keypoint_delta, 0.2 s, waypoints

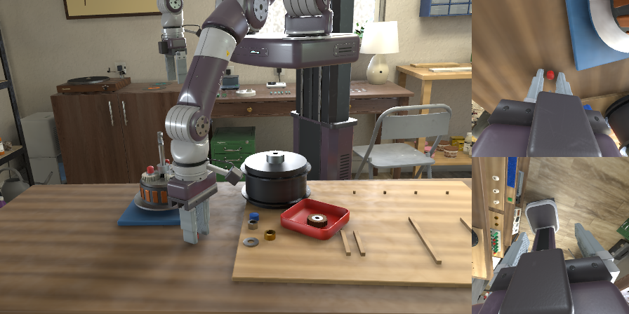R -195 165 1292, 0 100 0, -45 0 89, 94. L -96 397 711, -1 100 1, 53 -1 85, 28. Base. Camera 412, -1 32 95, 100 4 0

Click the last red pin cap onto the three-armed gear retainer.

R500500500500500500500500500 L500500499486499477515499525
